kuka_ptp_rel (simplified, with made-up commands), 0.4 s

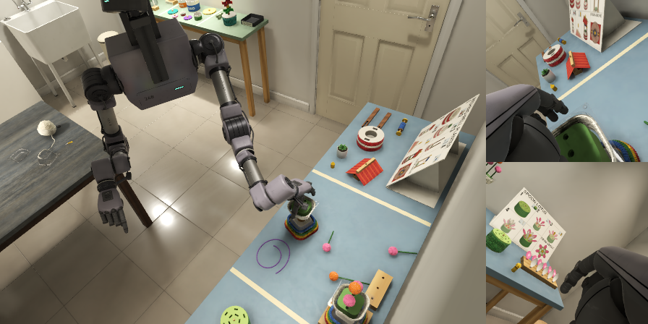R joints -15 10 136 0 -54 0, 449 -306 218, 49 -12 -86, 87 12 48, 32, tips 15 14 125, 23 79 126, 5 43 74, -11 40 66, -27 37 59. L joints 53 -5 34 -35 -108 121, 604 317 151, 0 0 -100, 51 -86 0, 96, tips 15 17 121, 26 -109 123, 5 -110 124, -16 -110 120, -40 -104 102. Torso joints 514. Base. Camera 1217 -25 1151, -66 16 -73, 37 92 -13

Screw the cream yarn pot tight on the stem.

R: PTP_REL {A1 0.03, A2 0.07, A3 -0.02, A4 0.01, A5 0.00, A6 0.06}
R: GRIP(31.4)
L: PTP_REL {A1 0.06, A2 -0.02, A3 -0.10, A4 0.02, A5 0.03, A6 0.04}
L: GRIP(81.3)
L: SET_thumb({thumb_x 0.2, thumb_y -7.1, thumb_z 4.0})
L: SET_index({index_x -1.5, index_y 11.6, index_z 0.4})
L: SET_middle({middle_x 0.0, middle_y 13.8, middle_z 0.0})
L: SET_ring({ring_x 1.4, ring_y 14.1, ring_z 0.0})
L: SET_little({little_x 1.9, little_y 7.5, little_z 3.0})
